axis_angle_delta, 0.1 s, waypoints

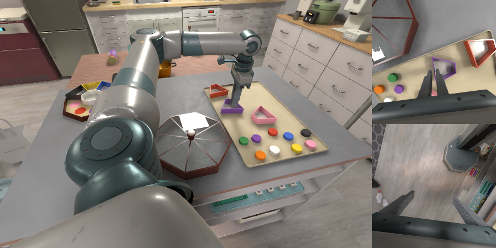R 438 -394 294, 0 0 -100, 0 100 0, 128. L 567 514 65, 0 0 -100, 45 89 0, 12. Base. Head 62 44. Camera 92 73 535, 33 63 -70, 88 -47 0

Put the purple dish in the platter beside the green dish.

right position: 0.0 0.0 0.0; rotation: 0.27 -0.96 -0.02 0.1
left position: 0.0 0.1 -2.0; rotation: -0.03 0.10 0.99 0.4
base: 0.1 0.0 0.0
head: -0.6 -0.1
